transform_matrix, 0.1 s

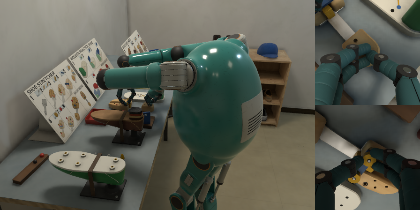R 491 75 53, -1 0 -100, 41 91 0, 10, tips 0 -14 144, 12 12 146, -12 14 146. L 376 -1 61, 55 -17 -82, -29 -96 0, 0, tips 0 6 145, 12 -3 146, -12 -2 145. Base. Camera -641 1038 834, 60 -64 -48, -73 -68 0
right matrix: -0.914 0.405 -0.009 0.491 0.405 0.914 -0.001 0.075 0.008 -0.004 -1.000 0.053; gripper: 0.010; thumb: 0.000 -0.014 0.144; index: 0.012 0.012 0.146; middle: -0.012 0.014 0.146
left matrix: 0.783 -0.294 0.548 0.376 -0.243 -0.956 -0.165 -0.001 0.573 -0.004 -0.820 0.061; gripper: 0.000; thumb: 0.000 0.006 0.145; index: 0.012 -0.003 0.146; middle: -0.012 -0.002 0.145
base: 0.000 0.000 0.000

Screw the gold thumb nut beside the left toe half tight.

right matrix: -0.911 0.413 -0.008 0.492 0.413 0.911 0.000 0.075 0.008 -0.003 -1.000 0.053; gripper: 0.000; thumb: 0.000 0.012 0.130; index: 0.012 -0.008 0.137; middle: -0.012 -0.007 0.136
left matrix: 0.785 -0.294 0.546 0.375 -0.244 -0.956 -0.164 -0.001 0.570 -0.004 -0.822 0.058; thumb: 0.000 0.003 0.144; index: 0.012 -0.001 0.145; middle: -0.012 -0.001 0.145
